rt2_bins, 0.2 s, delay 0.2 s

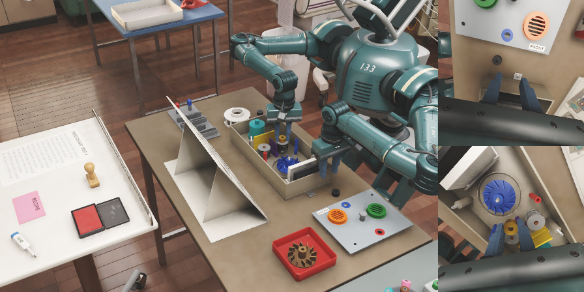R 349 -40 118, 0 0 -100, 92 -40 0, 23. L 316 172 110, 0 0 -100, 100 1 0, 33. Base. Camera 1047 1027 1008, -32 -74 -59, -90 43 -4

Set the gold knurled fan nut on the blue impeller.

0 128 133 128 129 128 132 255 121 167 121 128 128 128 179 128 128 128
